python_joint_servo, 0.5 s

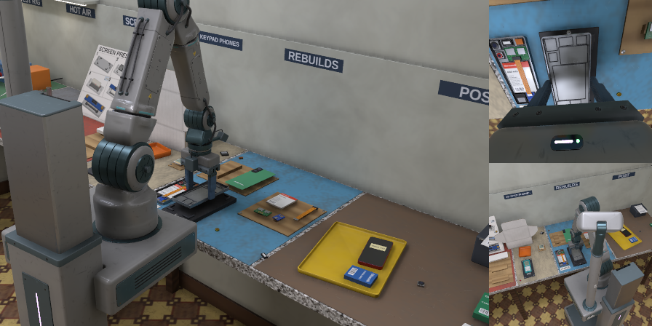R joints -6 21 -2 140 0 18 11, 379 20 52, 1 -1 -100, -13 -99 1, 75. Torso joints 506. Base. Camera -773 -832 771, 78 48 -40, 54 -84 3
arm.servo_j([-0.100, 0.373, -0.031, 2.452, 0.000, 0.309, 0.201])
arm.gripper.move(0.075)
torso.move(0.506)
base.move(0.000, 0.000, 0.000)

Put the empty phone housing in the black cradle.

arm.servo_j([-0.096, 0.413, -0.031, 2.467, 0.001, 0.256, 0.197])
arm.gripper.move(0.072)
